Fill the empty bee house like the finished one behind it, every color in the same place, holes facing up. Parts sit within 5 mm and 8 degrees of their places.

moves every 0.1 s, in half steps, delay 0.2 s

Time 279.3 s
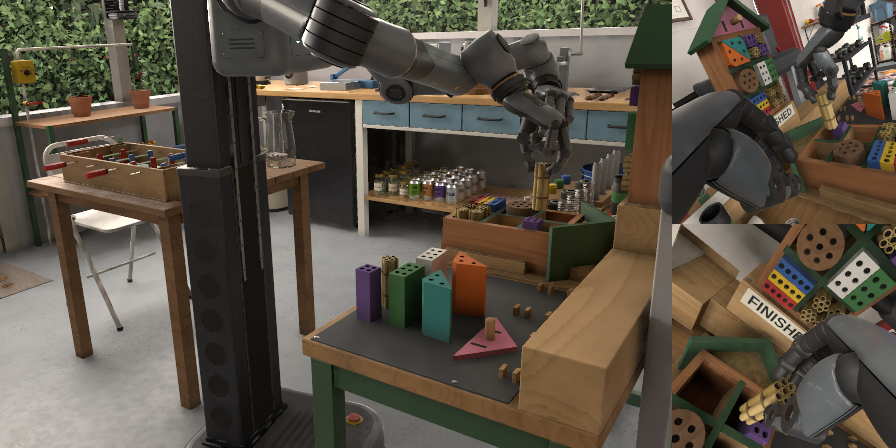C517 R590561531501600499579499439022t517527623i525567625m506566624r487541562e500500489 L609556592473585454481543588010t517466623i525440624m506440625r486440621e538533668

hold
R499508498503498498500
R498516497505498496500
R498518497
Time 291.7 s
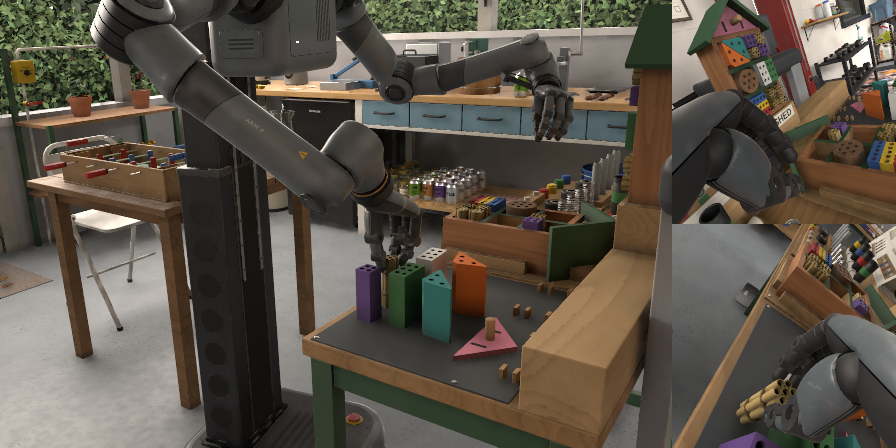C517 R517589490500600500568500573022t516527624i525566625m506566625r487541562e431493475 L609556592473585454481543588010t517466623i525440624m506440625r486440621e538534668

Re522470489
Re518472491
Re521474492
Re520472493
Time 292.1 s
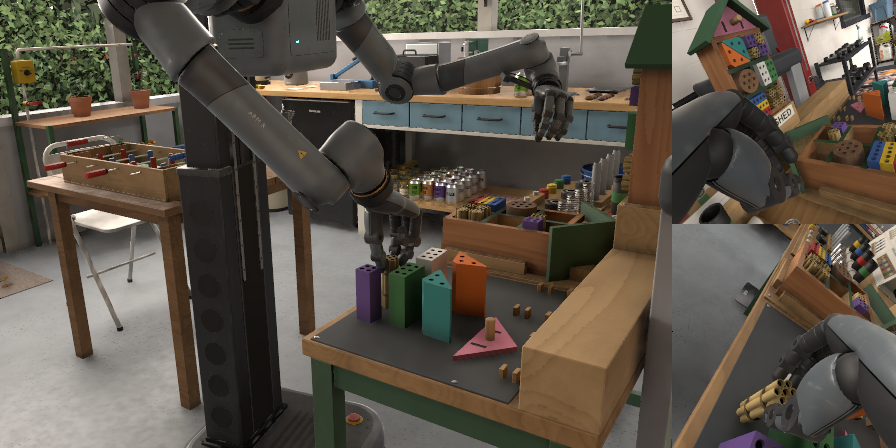C517 R517589490500600500568499573022t516527624i525566625m506566625r487541562e436486472 L609556592473585454481543588010t517466623i525440624m506440625r486440621e538534668

Re522476493
Re522478493
Re522478493
Re521478495
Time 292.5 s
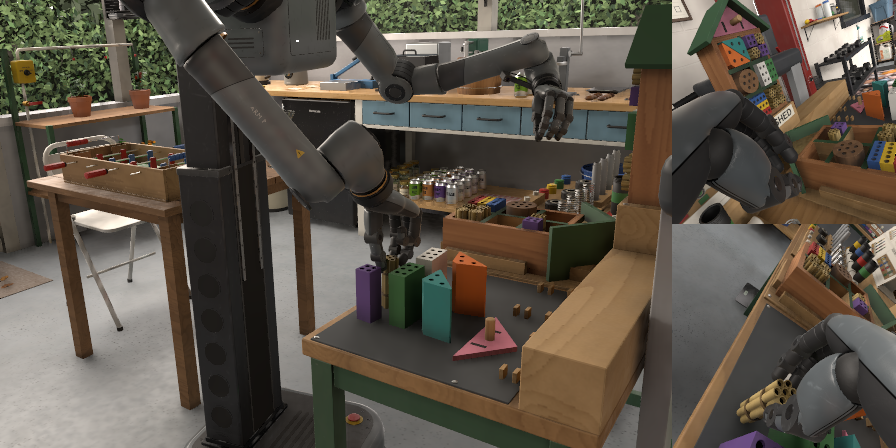C517 R517589490500600500568499573022t516527624i525566625m506566625r487541562e441480471 L609556592474585454481543588010t517466623i525440624m506440625r486440621e538533668

Re520478497 Le499496498
Re522480496 Le499502498
Re519482499
R499484498
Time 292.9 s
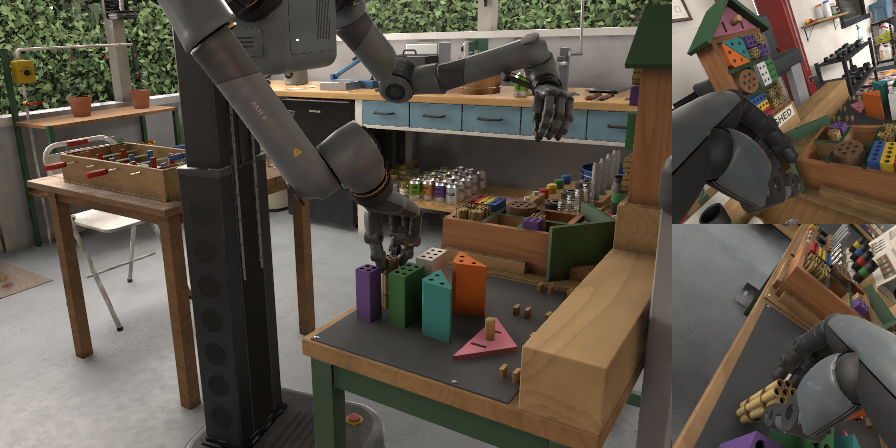C517 R517589490501600501568499573022t516527624i525566625m506566625r487541562e445475470 L609556592474585454481543588010t517466623i525440624m506440625r486440621e538533668

R500464500
R500436500500504500500
R502410503501508502500
R524410512501518502500
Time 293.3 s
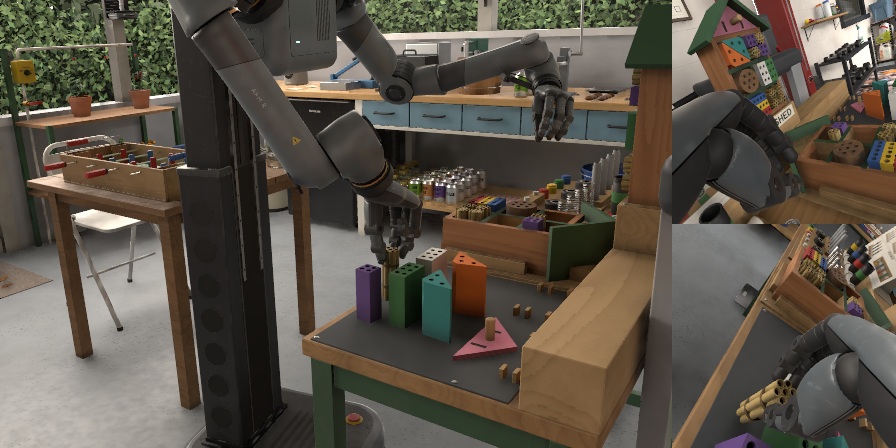C517 R517578490501600500570499572022t516527624i525566625m506566625r487541562e443469471 L609556592473585454481543588010t517466623i525440624m506440625r486440621e538534668

R555426524500526500500
R577450530498532501500
R590472535500534500500e556490491
R593486536502536499500e578488492
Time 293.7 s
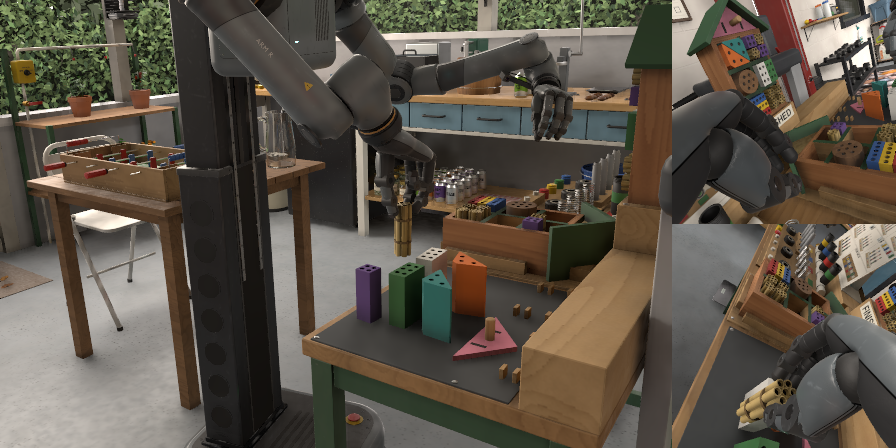C517 R527565494500600500581500559022t516527624i525566625m506566625r487541562e441462472 L609556592474585454481543588010t517466623i525440624m506440625r486440621e538534668

R589492537501538502500e592480497
R584494537500538500500e608464508
R582492534500538500500
R574492530500534500500
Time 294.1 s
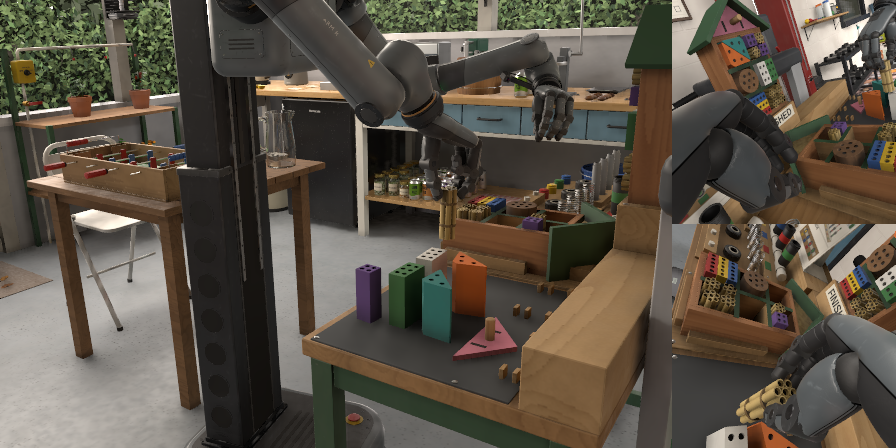C517 R547563502500600501594499535022t516527624i525566625m506566625r487541562e462457472 L609556592474585454481542588010t517466623i525440624m506440625r486440621e538534668

R569494526499528498500e593462536 L500500500
R562496524499526498500e576478533
R570496528499530498500e578482539
R586494536499532498500e588492549
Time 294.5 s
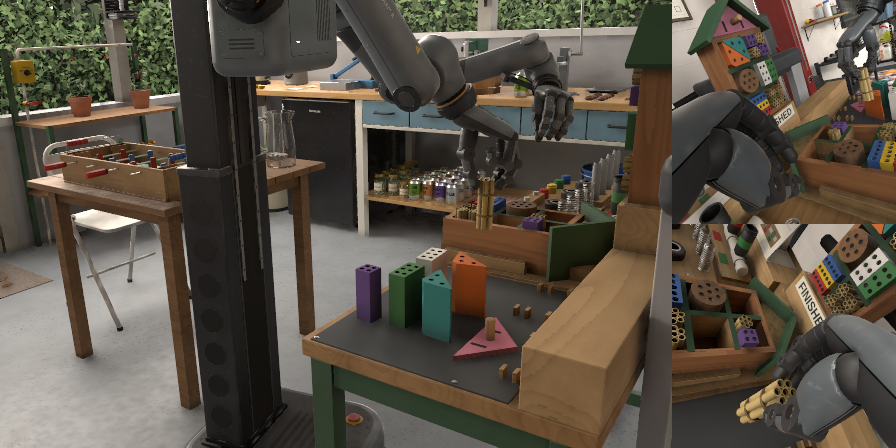C517 R564561509501600501600499509022t516527624i525566625m506566625r487541562e483449480 L609556592473585454481543588010t517466623i525440624m506440625r486440621e538534668

R598494542500530500500e586500553
R601496543500526500500e578512552
R586502539500516500500e560524538
R562510531e540534520 L498500501
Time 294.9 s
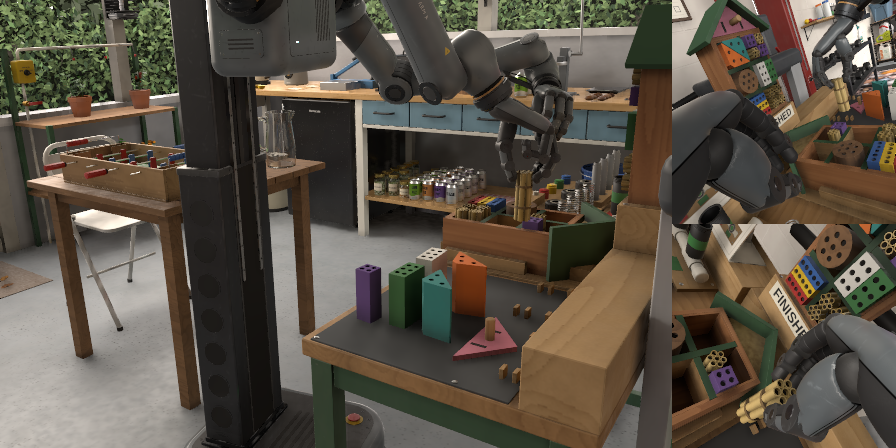C517 R585560518501600500599499489022t516527624i525566625m506566625r487541562e501448491 L609556592473585454481543588010t517466623i525440624m506440625r486440621e538534668

R532508516e518530504
R508504504 L498498497
hold
hold
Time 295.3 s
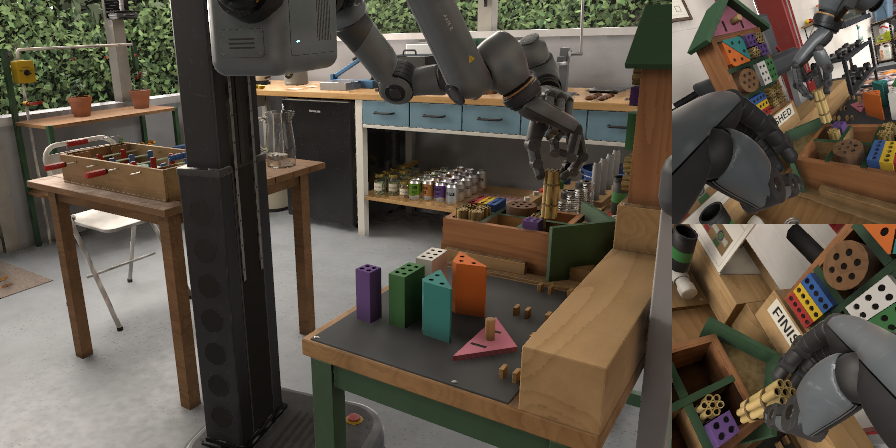C517 R591561521501600500599499488022t516527624i525566625m506566625r487541562e507453494 L609556592474585454481543588010t517466623i525440624m506440625r486440621e538534668

hold
hold
R501500502
R502500503 L498500501
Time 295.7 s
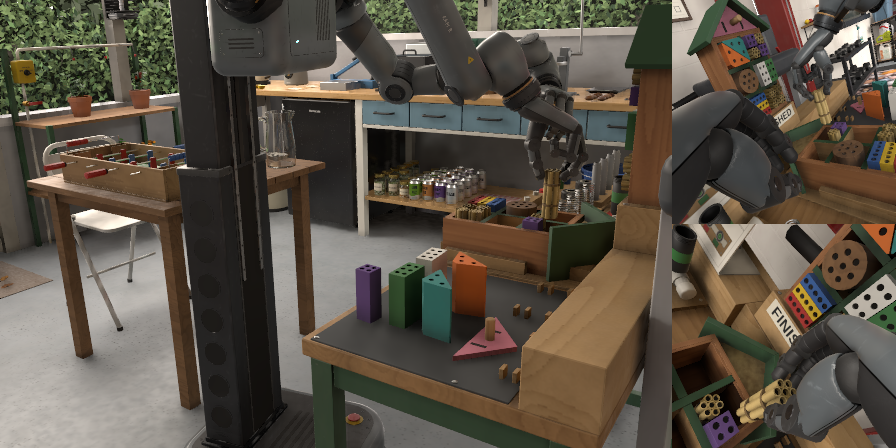C517 R591561521501600500599499488022t516527624i525566625m506566625r487541562e506453494 L609556592473584454481543588010t517466623i525440624m506440625r486440621e538534668

hold
hold
hold
R501506502497500500500
R501512502496502498500
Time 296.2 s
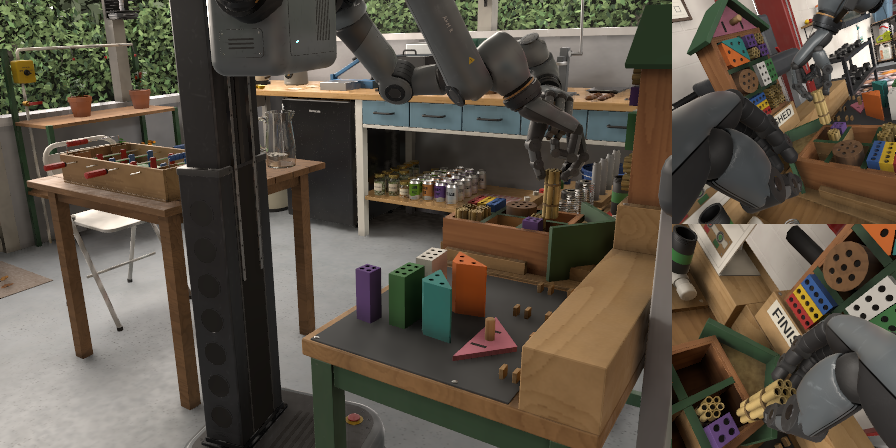C517 R591561521501600500599499488022t516527624i525566625m506566625r487541562e507453494 L609556592473584454481543588010t517466623i525440624m506440625r486440621e538534668

R501514502e497522490
R500516500e495526486
R496516501e497526490
R494516502e495522489
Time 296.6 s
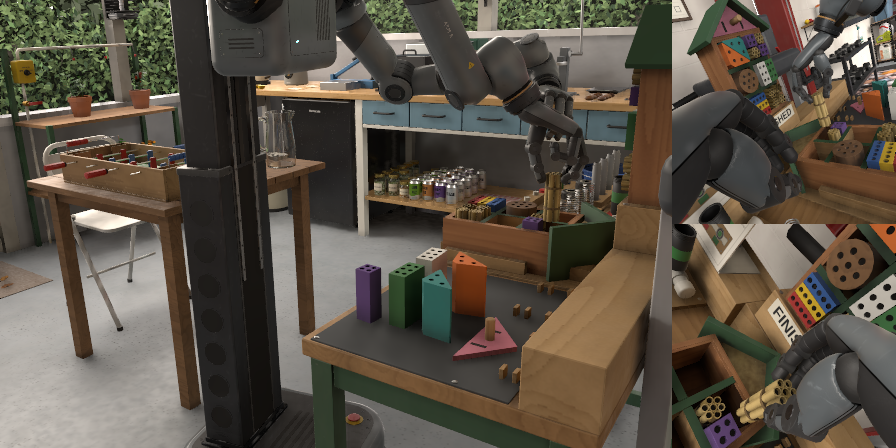C517 R592564521502600499599498487022t516527624i525566625m506566625r487541562e507457493 L609556592473585454481543588010t517466623i525440624m506440625r486440621e538534668

R497514502e495522489
R500512500e496520491
R500512500e497520492
R500512500e498522494
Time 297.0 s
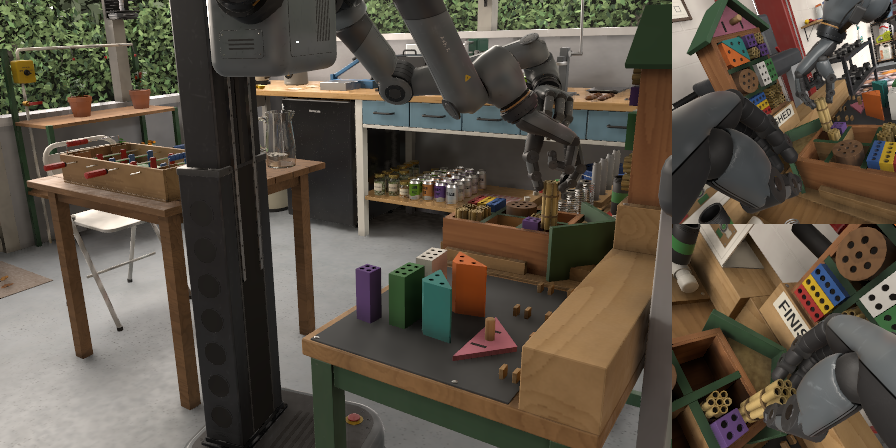C517 R591567522502600498599498487022t516527624i525566625m506566625r487541562e506462491 L609556592473585454481543588010t517466623i525440624m506440625r486440621e538534668

L499500498
hold
hold
L500500500
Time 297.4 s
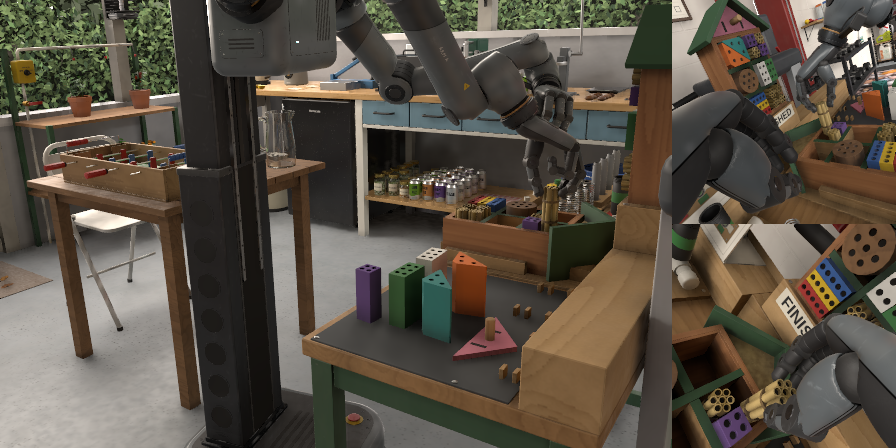C517 R591569521502600498599498487022t516527624i525566625m506566625r487541562e506465490 L609556592473585454481543588010t517466623i525440624m506440625r486440621e538534668

R500502500
R499516498
R500530497
R500540497
R499542498
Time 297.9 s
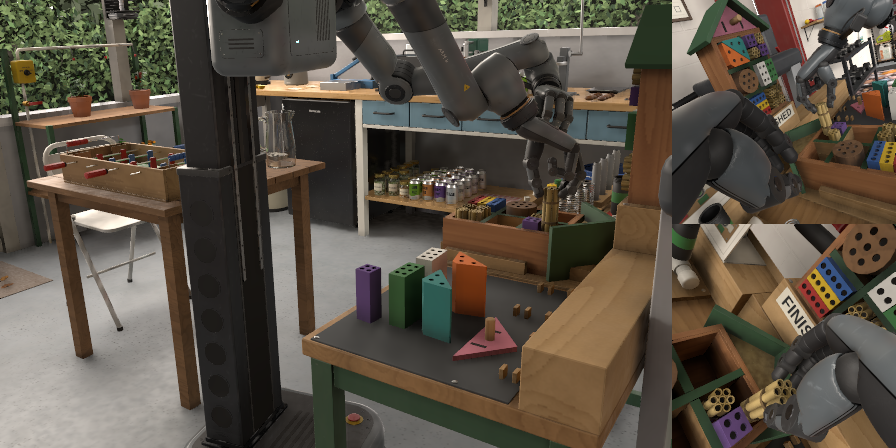C517 R591573521502600498599498487022t516527624i525566625m506566625r487541562e506468490 L609556592473585454481543588010t517466623i525440624m506440625r486440621e538534668

R497532500
R500520500
R500510500
hold
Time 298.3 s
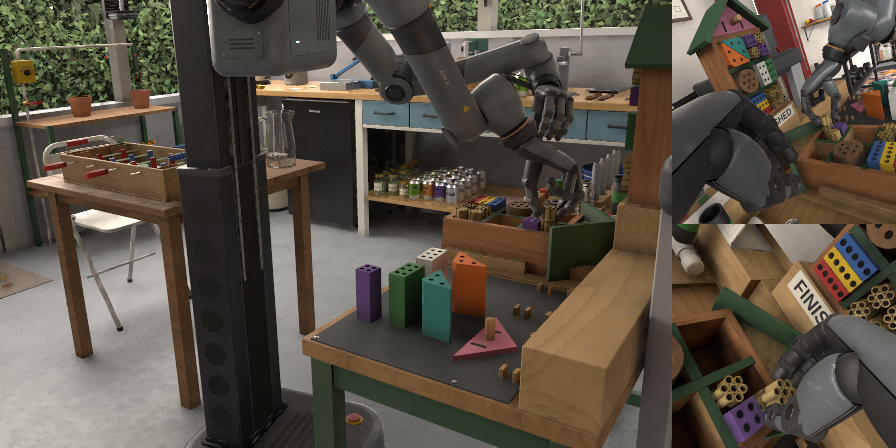C517 R591579521502600498599498487022t516527624i525566625m506566625r487541562e506474490 L609556592473585454481543588010t517466623i525440624m506440625r486440621e538534668

R500498500
hold
hold
hold
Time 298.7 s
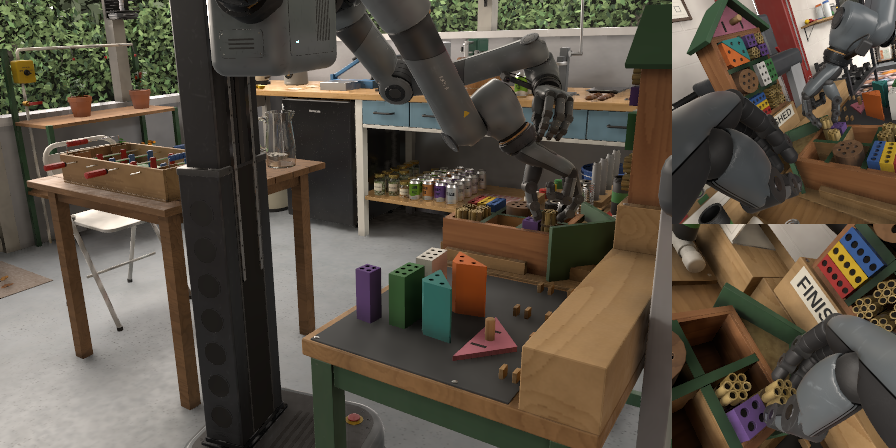C517 R591580521502600498599498487022t516527624i525566625m506566625r487541562e506475490 L609556592473585454481543588010t517466623i525440624m506440625r486440621e538534668

Rt500503499i500498500m500498499
Rt500501500i500499500m500499500
Rt500499500i500501500m500501500
Rt500498500i500502500m500502500
Rt500498500i500503500m500503500
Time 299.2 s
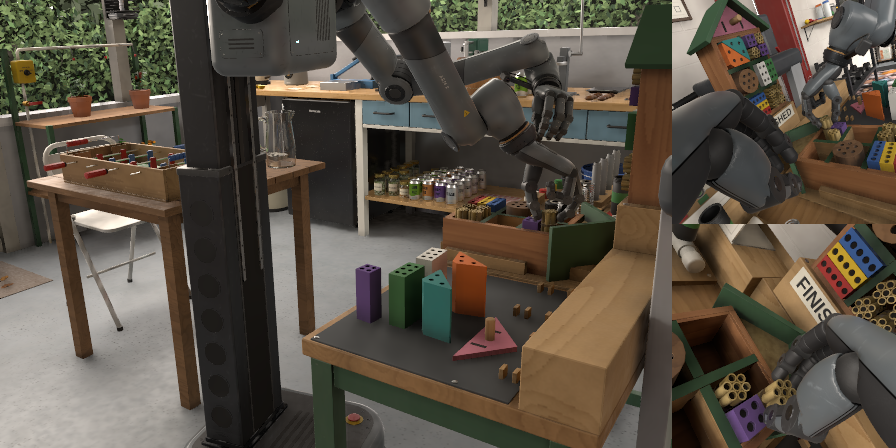C517 R591580521502600498599498487024t516526624i525566625m506566625r487541562e506475490 L609556592473585454481543588010t517466623i525440624m506440625r486440621e538534668

Rt500497500i500503500m500503500
Rt500495500i500505500m500506500r500500502
Rt501496500m500504500r500499503
Rr500499503
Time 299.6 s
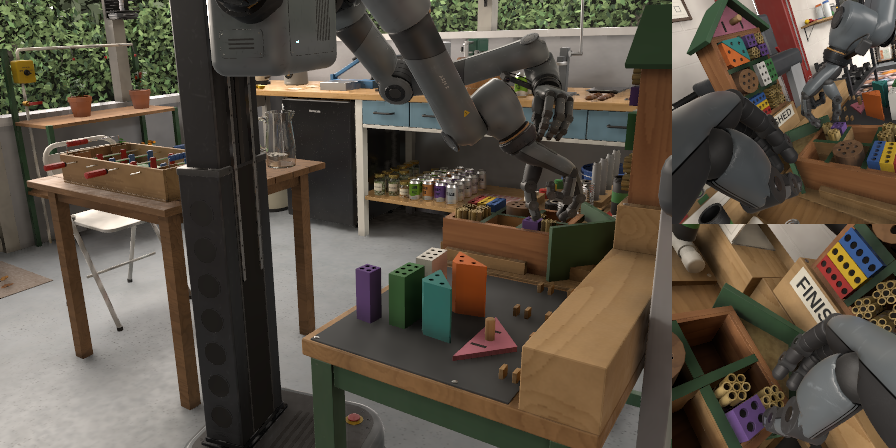C517 R591580521502600498599498487031t516523624i526570625m506570625r487541562e506474490 L609556592473585454481543588010t517466623i525440624m506440625r486440621e538534668

Rr500499503
Rr500500502
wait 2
R500498500
R492486496
R477468489e481464484
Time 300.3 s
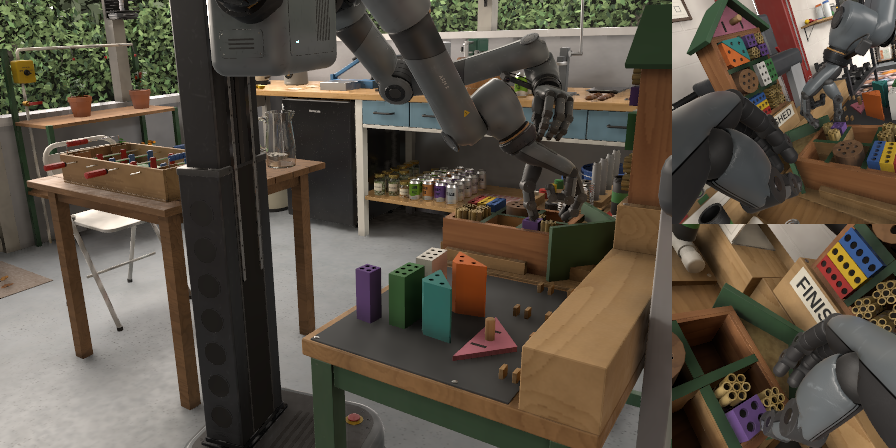C517 R591580521502600498599498487036t517520624i526573625m506573625r487540567e506474490 L609556592473585454481543588010t517466623i525440624m506440625r486440621e538534668

R453466477500494500500e460460470
R427480464500486500500e437472455
R408496456500478500500
R406500453500472500500
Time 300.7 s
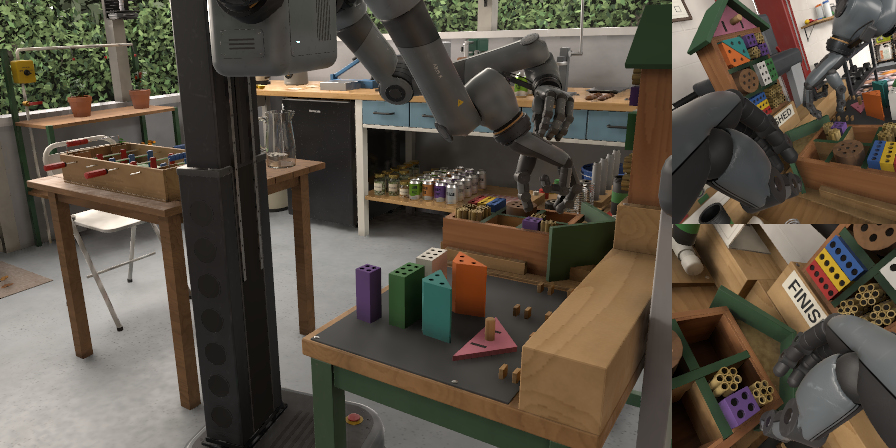C517 R582574516502600498600498492036t517520624i526573625m506573625r487540567e498468483 L609556592473584453481543588010t517466623i525440624m506440625r486440621e538534668

R407504454501468502500
R411502456501466502500
R412502458501464502500
R416502460501464502500 L500500503
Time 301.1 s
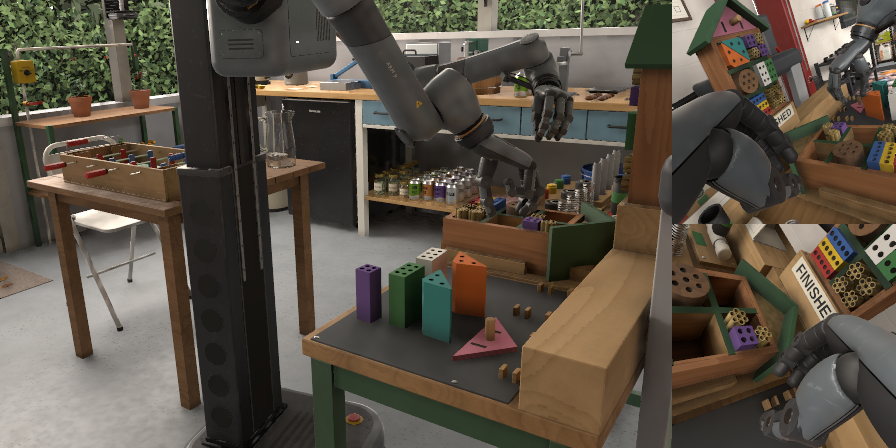C517 R564574507503600498599498511036t517520624i526573625m506573625r487540567e477468473 L609556592473585454481543588010t517466623i525440624m506440625r486440621e538534668

R416502460501464502500
R418502459501464502500
R416502457501464502500
R412502455501464502500
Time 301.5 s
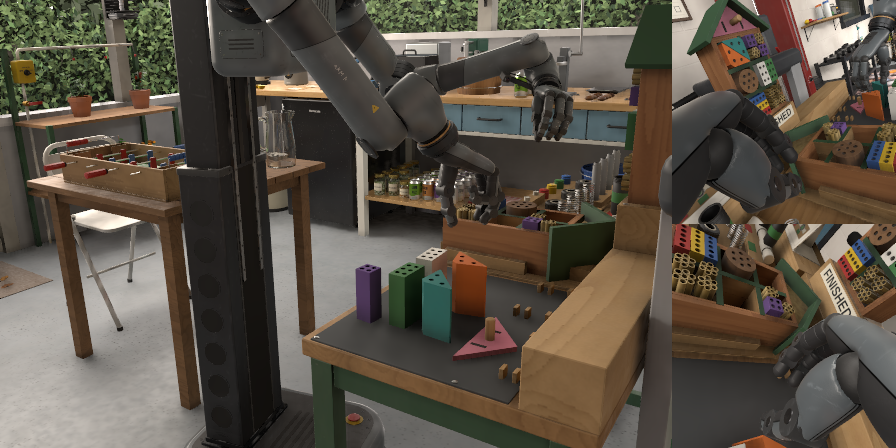C517 R543575497502600499591498541036t517520624i526573625m506573625r487540567e458468470 L609556592473584454481543588010t517466623i525440624m506440625r486440621e538534668

R410502455501466502500
R410502455501468502500
R410504455501470502500
R410508455501474502500
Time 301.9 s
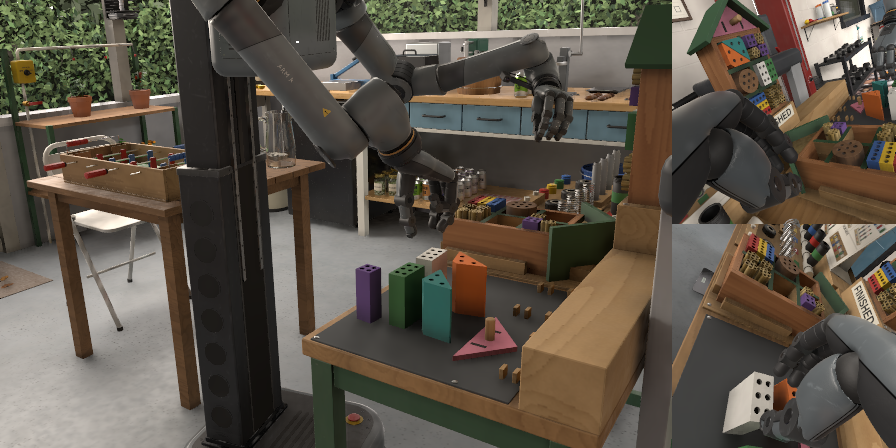C517 R524575487502600499578499563036t517520624i526573625m506573625r487540567e443467471 L609556592473584454481543588010t517466623i525440624m506440625r486440621e538534668

R426520463501482502500 L502500499
R456538478
R481538491500498503500
R496520498 L501500502
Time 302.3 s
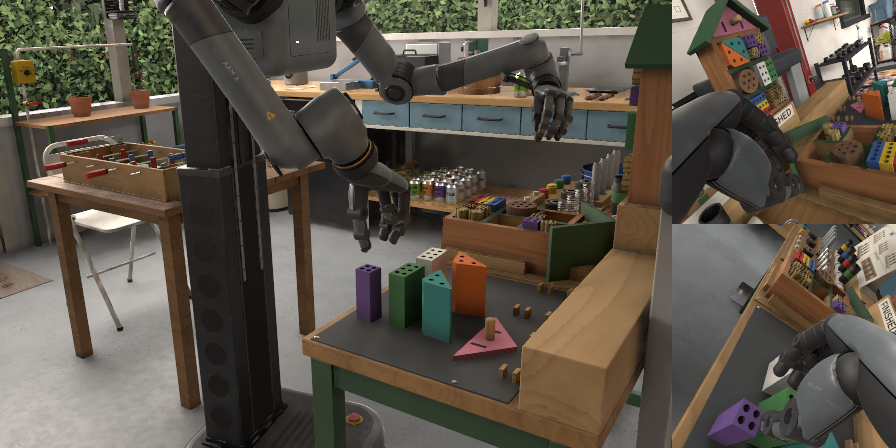C517 R509578480501600500568499573036t517520624i526573625m506573625r487540567e438466472 L609556592474585454481543588010t517466623i525440624m506440625r486440621e538534668

hold
R501500502500500500500
L497500500
L499500498
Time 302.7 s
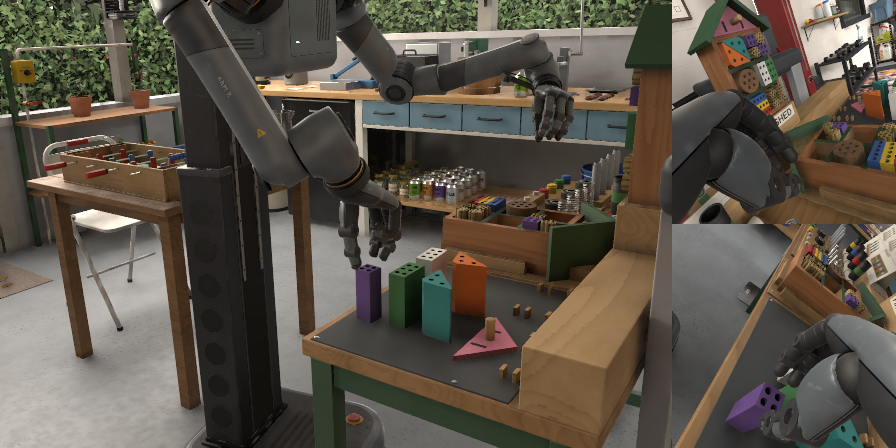C517 R508582479500600500568500573036t517520624i526573625m506573625r487540567e439468472 L609556592473585454481543588010t517466623i525440624m506440625r486440621e538534668

hold
Re493506500
Re484512502
Re484516502
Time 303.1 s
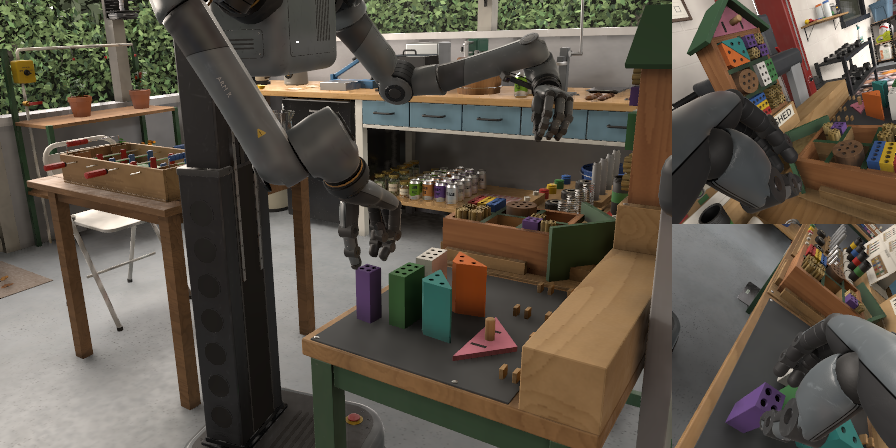C517 R508582479500600500568500573036t517520624i526573625m506573625r487540567e439468472 L609556592473585454481543588010t517466623i525440624m506440625r486440621e538534668

Re482516503
Re482514503
Re482514503
Re485520503
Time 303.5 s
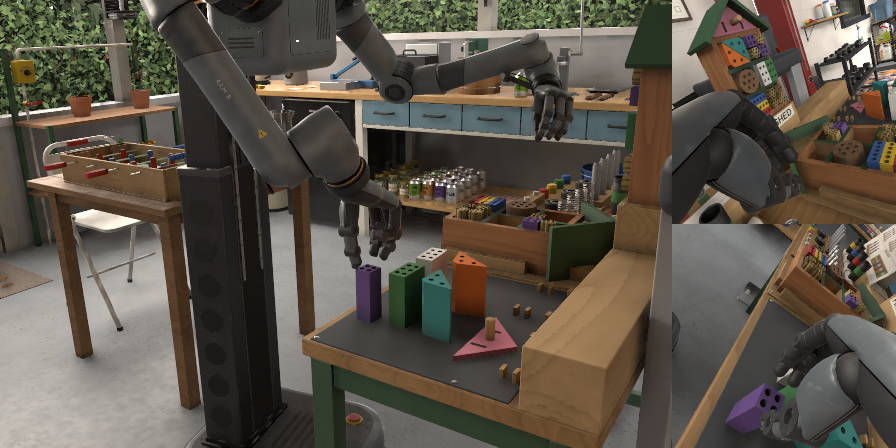C517 R508582479500600500568500573036t517520624i526573625m506573625r487540567e435472472 L609556592473585454481543588010t517466623i525440624m506440625r486440621e538534668

Re485518503
Re484522505
R500498500e479522505
Re479526505
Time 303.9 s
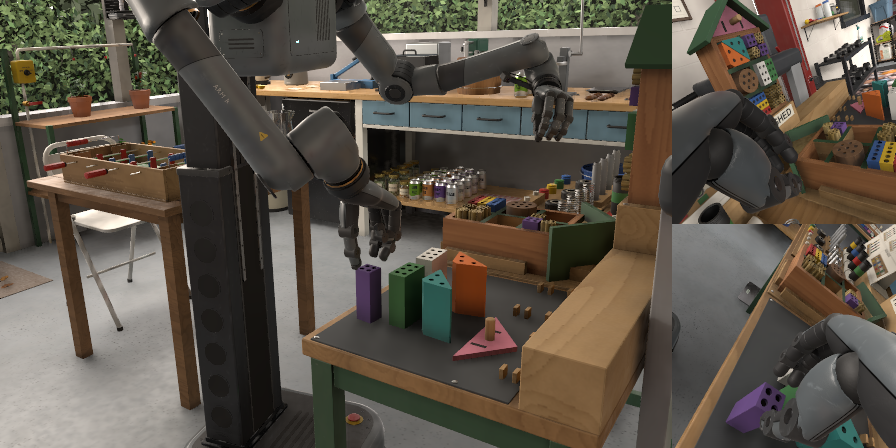C517 R508582479500600500568500573036t517520624i526573625m506573625r487540567e431476473 L609556592473585454481543588010t517466623i525440624m506440625r486440621e538533668

Re480528507
Re475532511
Re478538511
Re473540515
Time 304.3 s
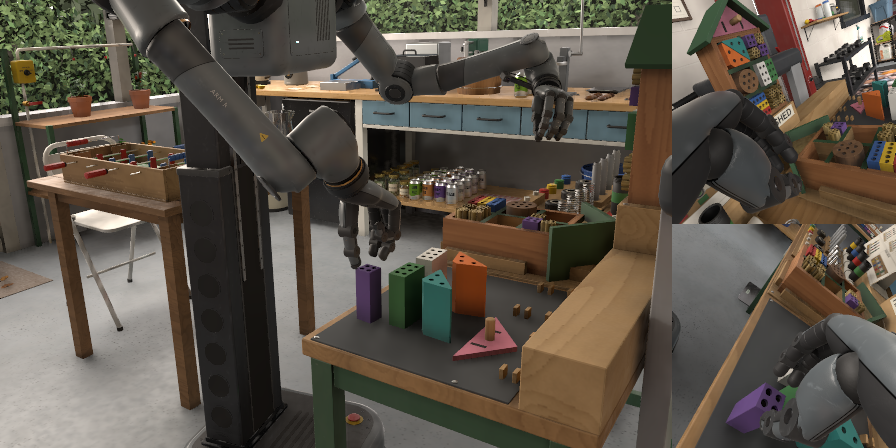C517 R507582479500600500568500573036t517520624i526573625m506573625r487540567e426482475 L609556592473585454481543588010t517466623i525440624m506440625r486440621e538534668

Re475544516
Re474548519
Re477552522
Re477558527
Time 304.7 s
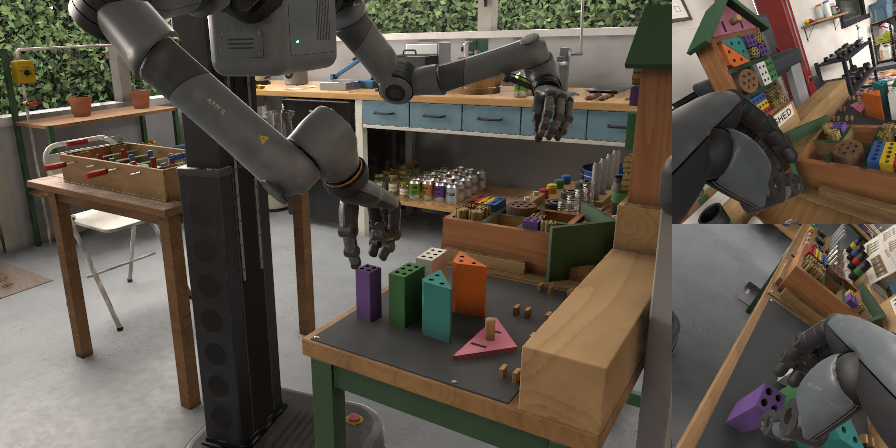C517 R507582479500600500568500573036t517520624i526573625m506573625r487540567e421491478 L609556592473585454481543588010t517466623i525440624m506440625r486440621e538534668

Re482564530
Re486568535
Re491570539
Re496560535
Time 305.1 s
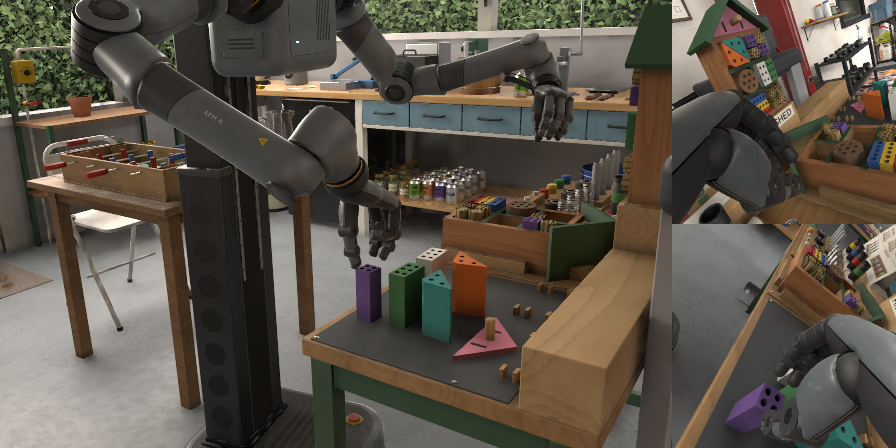C517 R507582479500600500568500573036t517520624i526573625m506573625r487540567e417505485 L609556592473585454481543588010t517466623i525440624m506440625r486440621e538534668

hold
hold
hold
R502502499
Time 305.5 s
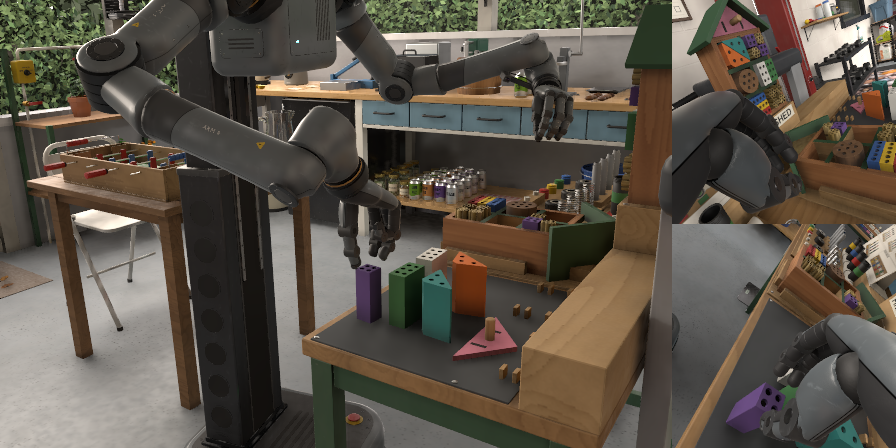C517 R507582479500600500568500573036t517520624i526573625m506573625r487540567e416513489 L609556592473585454481543588010t517466623i525440624m506440625r486440621e538534668

R502514499
R501526502
R501530502
R501526502500498500500
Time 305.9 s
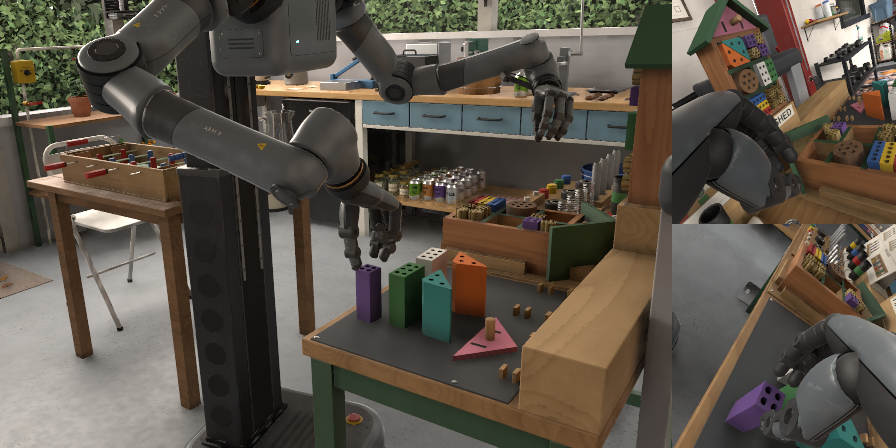C517 R508584479500600500568500573036t517520624i526573625m506573625r487540567e417514490 L609556592473585454481543588010t517466623i525440624m506440625r486440621e538534668

R500514500
R500504500
hold
hold
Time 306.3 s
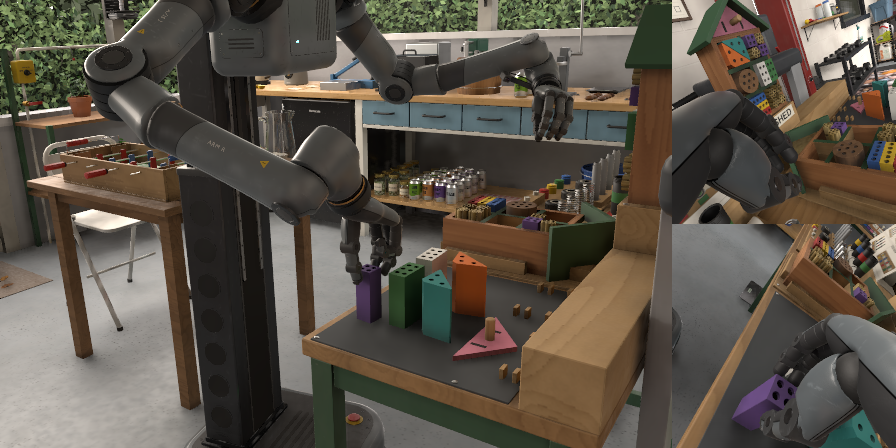C517 R508589479500600500567500574036t517520624i526573625m506573625r487540567e418516490 L609556592473585454481543588010t517466623i525440624m506440625r486440621e538534668

Rt500504500i500496500m500496500
Rt500506500i499494500m500494500
Rt500506500i499494500m500494500
Rt500506500i499494500m500494500
Rt500502499i500498499m500498499
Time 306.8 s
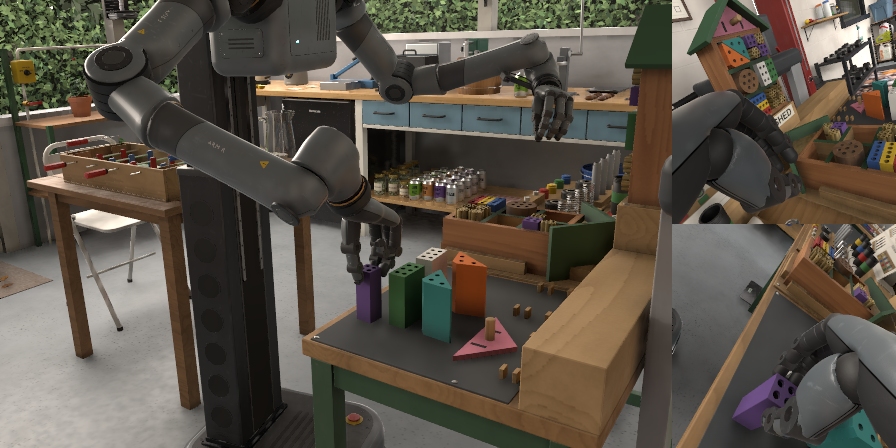C517 R508589479500600500567500574027t517525624i525568625m506568625r487540567e418516490 L609556592473585454481543588010t517466623i525440624m506440625r486440621e538534668

Rt500505499i500498499m500498499r500500498
Rr500500497
Rm500498499r500500497
R500496500r500500497
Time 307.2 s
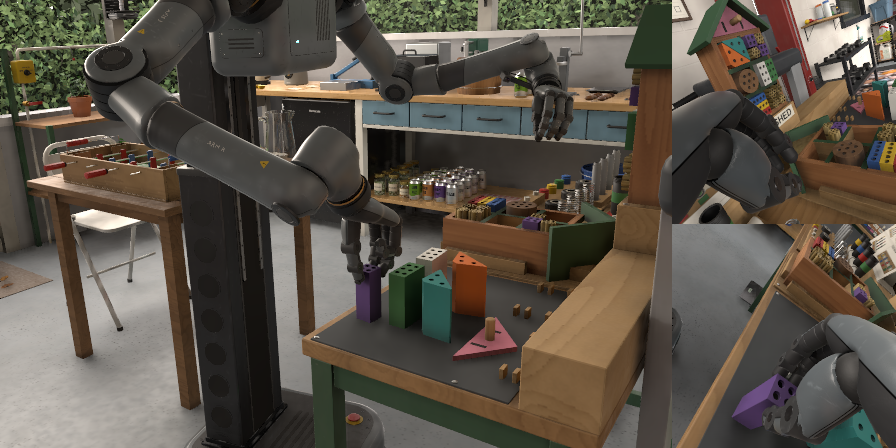C517 R508589479500600500567500574026t517525624i525567625m506567625r487540564e418516490 L609556592473585454481543588010t517466623i525440624m506440625r486440621e538534668

R500478500
R500454500
R501424502
R509404506e488464487
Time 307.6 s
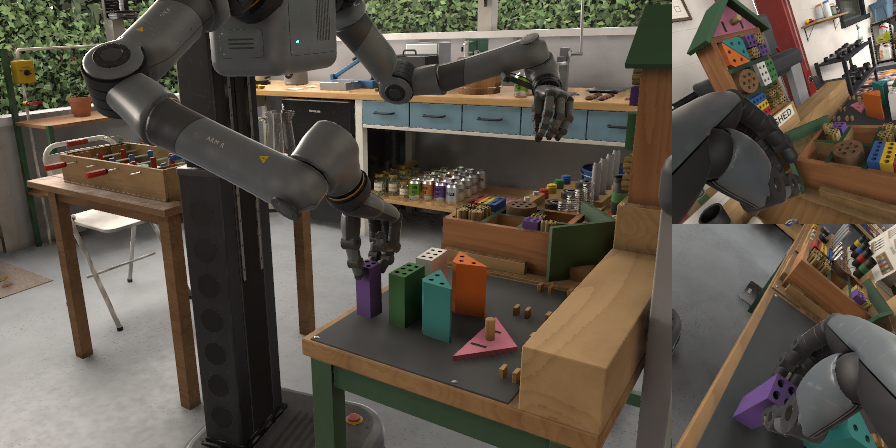C517 R508584479500600500567500574026t517525624i525567625m506567625r487540562e417513489 L609556592473585454481543588010t517466623i525440624m506440625r486440621e538534668

R536412518
R565434534500498500500
R588460545500496500500
R597480548502496499500 L503502500
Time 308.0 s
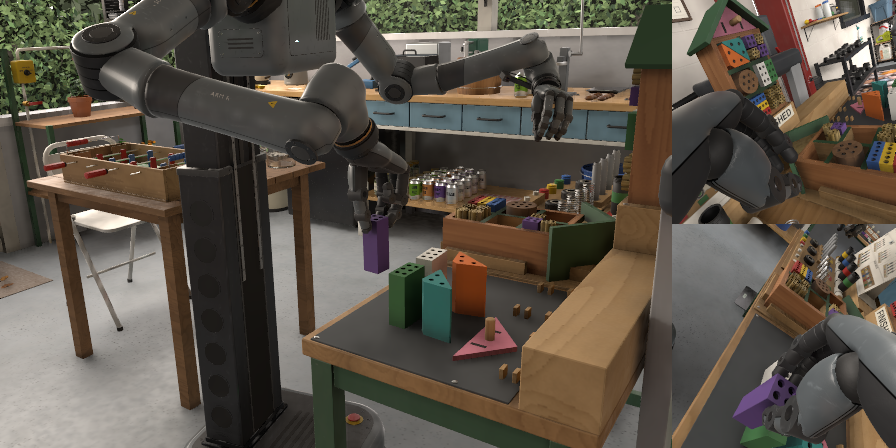C517 R517565485500600500567500575026t517525624i525567625m506567625r487540562e419508485 L609556592474585454481543588010t517466623i525440624m506440625r486440621e538533668

R598490549502496499500
R595494549500496500500
R594494550500496500500e591532495
R595492552
